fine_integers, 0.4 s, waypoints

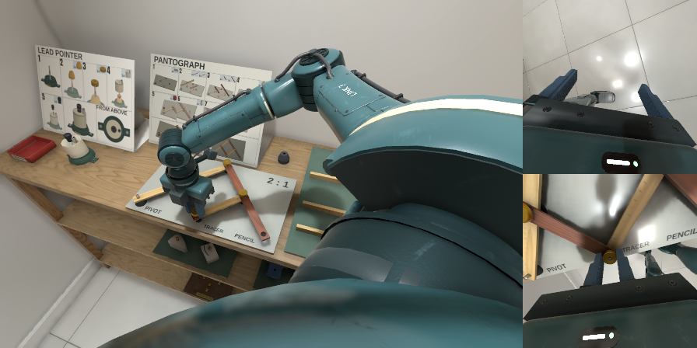R 458 -228 897, 0 0 -100, -94 -33 0, 24. L 200 254 547, -31 47 -82, 92 -6 -38, 110. Base. Head -48 46. Camera 82 -60 1426, 46 -52 -72, -75 -66 0
45847,-22812,89669,25602,-18190,-25,2381,20032,25448,54716,-19386,-16422,-971,11000,0,0,0,-8459,8102

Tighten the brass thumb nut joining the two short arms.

45848,-22805,89670,25601,-18176,-31,3881,20027,25438,54714,-19388,-16422,-969,11000,-7,-5,-1,-8457,8102
